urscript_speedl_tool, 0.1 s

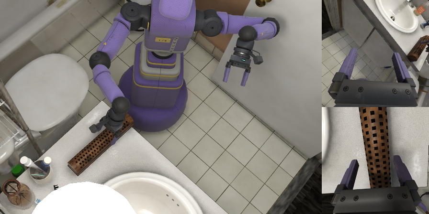R -45 1509 501, -29 90 -34, -72 3 69, 68. L 424 1337 675, -19 53 -82, -95 -31 2, 68. Camera 1589, 10 92 38, 99 -11 0

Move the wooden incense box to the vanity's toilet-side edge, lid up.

speedl(in_tool([-0.002, 0.008, 0.100, 0.00, 0.00, 0.00]), a=5) # right
rq_move(0) # right
speedl(in_tool([0.001, -0.002, 0.004, 0.00, 0.00, 0.00]), a=5) # left
rq_move(0) # left
